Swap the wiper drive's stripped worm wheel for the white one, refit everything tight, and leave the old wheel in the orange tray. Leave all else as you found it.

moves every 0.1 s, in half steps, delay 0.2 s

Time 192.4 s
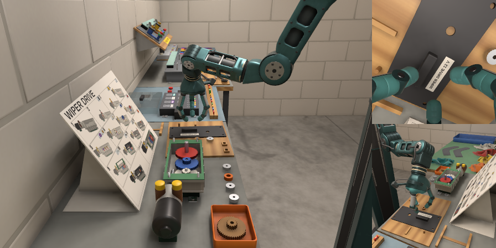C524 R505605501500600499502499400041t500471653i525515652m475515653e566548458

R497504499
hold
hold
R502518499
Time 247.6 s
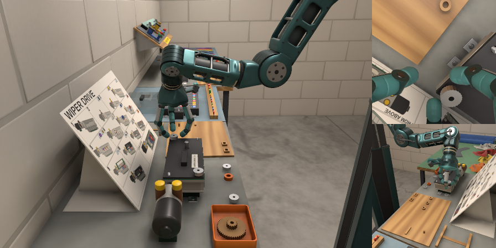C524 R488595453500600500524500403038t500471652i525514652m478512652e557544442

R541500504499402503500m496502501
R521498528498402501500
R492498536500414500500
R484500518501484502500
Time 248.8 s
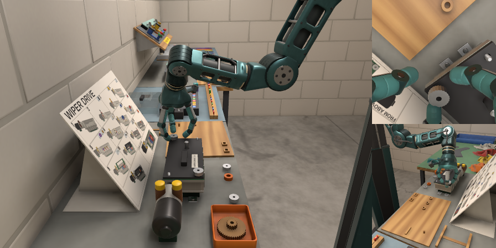C524 R491595452500600498514498401044t500471652i525514652m471517654e559546442

R470498502502446499500m509495497
R477498477500410500500
R497500458500410500500m499501501
R504500465501442502500m496502501
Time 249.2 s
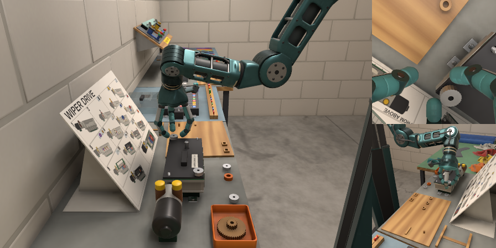C524 R488595453500600499524499403038t500471652i525514652m479512651e557545442

R502498486501478502500m496502501
hold
hold
hold
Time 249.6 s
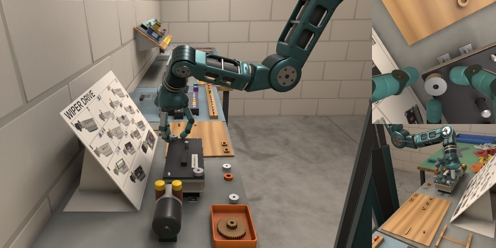C524 R488595447500600500556500417040t500471652i525514652m476514652e563547441

hold
R523500507500460500500
R540502517500420500500
R523500532498402501500
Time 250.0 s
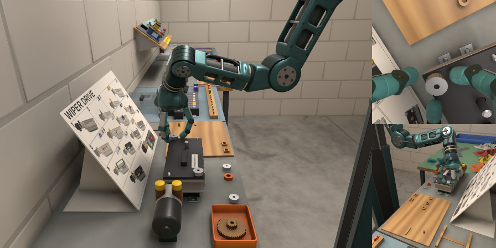C524 R488595447500600500559500419041t500471652i525514652m476514652e563547441

R492498536499414503500
R484500518501484502500
R492502492502556499500
R491500484502592499500
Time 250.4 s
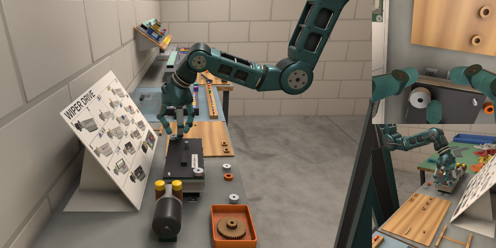C524 R492595453500600499594500467042t500471652i525514652m473515653e573551446

R488500492503602501500m503498500
R489502505503602501500
R497500512502602499500m506497499
R510498517502602499500m507496498
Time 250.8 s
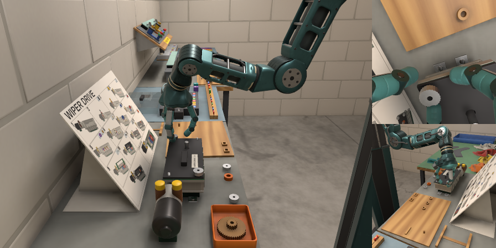C524 R491595450500600499548499413044t500471652i525514652m471517654e564548442

R516498517502590499500m508495498
R494500511502522499500m509495498
R470500502502446499500m509495497
R475498478502410499500m507496498
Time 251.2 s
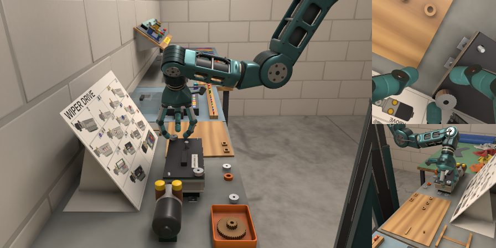C524 R492595453499600499496499400043t500471652i525514652m472516653e557545442

R499498459503402501500m499500500
R527500473501400502500m496502501
R540500502498400501500
R519498529498402501500
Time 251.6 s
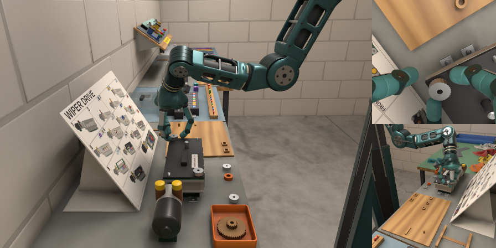C524 R489595448501600500557500418038t500471652i525514652m478512652e562547441

R490498537501416502500
R484500518501484502500
R492502492500556500500
R492500486500592500500
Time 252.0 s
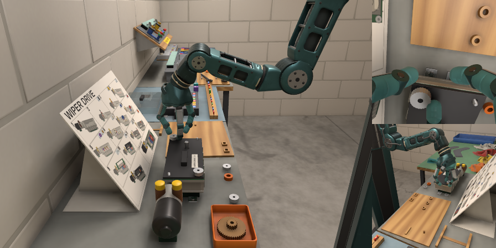C524 R492595453500600500594500467043t500471652i525514652m473516653e573551445

R488500492503600501500
R491500504503602501500m505497499
R497500512502604499500
R510500517502602499500m507496498
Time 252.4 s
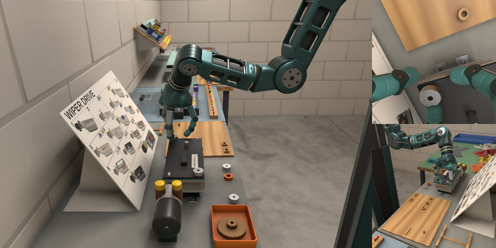C524 R491595450500600499556499417044t500471652i525514652m471517653e567549443

R516498517504590498500m508495498
R494498511504522498500m509495498
R470498502502446499500m509495498
R476498476500408500500
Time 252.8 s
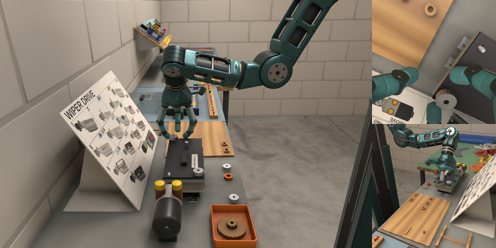C524 R491595453500600500500500400041t500471652i525514652m475514653e557544442

R499498459500402500500m499501500
R527500473500400500500m496502501
R541500504501402502500m496502501
R521500528501402502500
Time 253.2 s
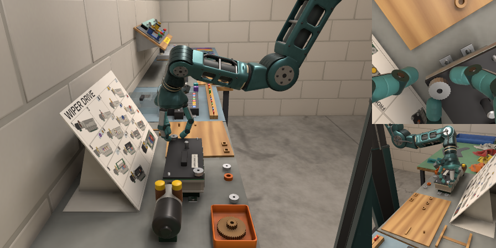C524 R489595448501600499557499418038t500471652i525514652m478512652e562547441

R492498536501416502500
R484500518500484500500
R491502495500556500500
R492500486501592502500
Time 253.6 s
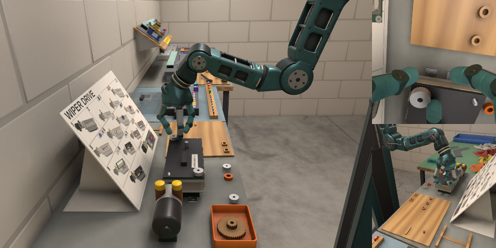C524 R492595453501600500593499463043t500471652i525514652m473516653e572550445

R488500492503600501500m504498499
R490500502502602499500
R497500512502604499500m506497498
R510500517502604499500m507496498
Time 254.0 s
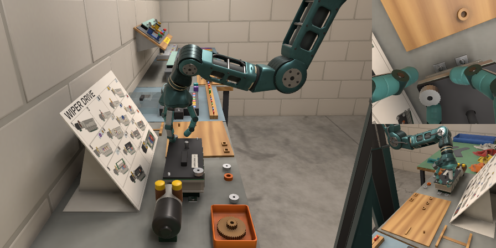C524 R491595450500600499549499413044t500471652i525514652m471517654e564548442

R516498517502588499500m508495497
R495498513504520498500m509495497
R470500502504448498500m509495497
R474498476502410499500
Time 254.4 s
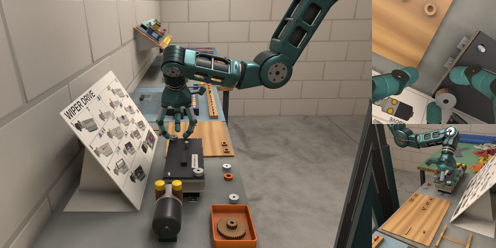C524 R491595453499600499497499400042t500471652i525514652m473515653e557545442

R496498456500408500500m498501501
R505500467501442502500m496502502
R504500489501480502500
hold
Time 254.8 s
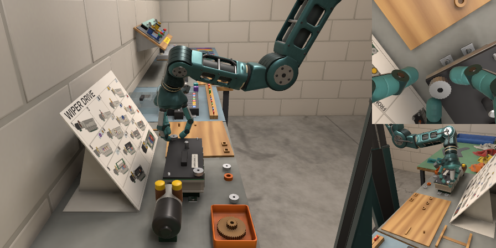C524 R488595447500600500555500416039t500471652i525514652m477513652e562547441

R500500500
R503500501500494500500
R523500507500460500500
R538500516498424501500
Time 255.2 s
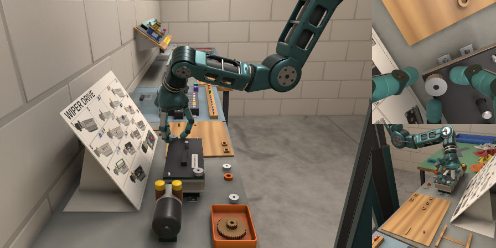C524 R488595447500600500557500418040t500471652i525514652m476514653e563547441

R521500528498406501500
R492498536500414500500
R485498520500482500500
R491502495500556500500
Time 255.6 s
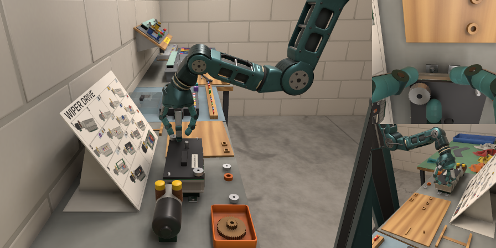C524 R493595451500600500591500459040t500471652i525514652m476514653e573551444

R492502486503592501500
R485498487503594501500
R475496483502564504500m504498499
R473500479503520501500
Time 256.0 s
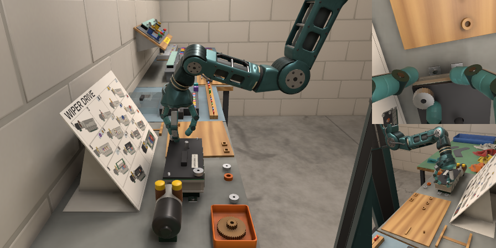C524 R493595450501600499571499430043t500471652i525514652m472516653e570550444

R485500485502462499500
R498496495499416498500m500500499
R506498499498398501500m499500500
R504502500499400503500
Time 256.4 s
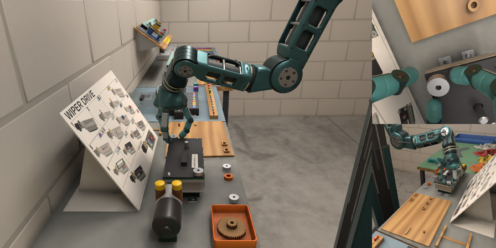C524 R488595447501600500573499432040t500471652i525514652m476514652e565548442

R498504501501436502500
hold
R498502501
R502500499500500500500
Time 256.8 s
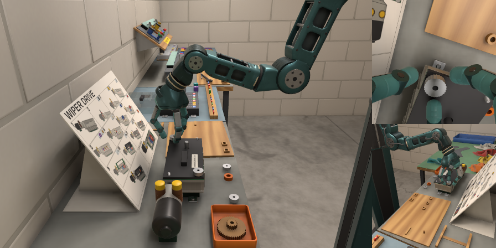C524 R488595447500600500598500483041t500471652i525514652m475514652e570550445

hold
Rt500503500i498499500m502499500
Rt500505500i496498500m504498500
Rt500505500
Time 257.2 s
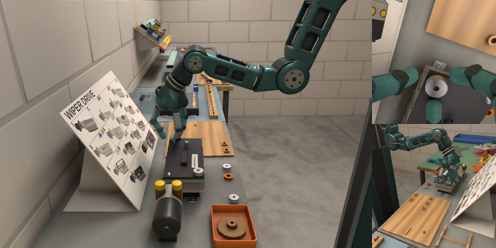C524 R488595447500600500599500483041t500471652i525514652m475514652e571550445

Rt500505500i496498500m504498500
Rt500505500i496498500m504498500
Rt500505500i496498500m504498500
Rt500505500i496498500m504498500
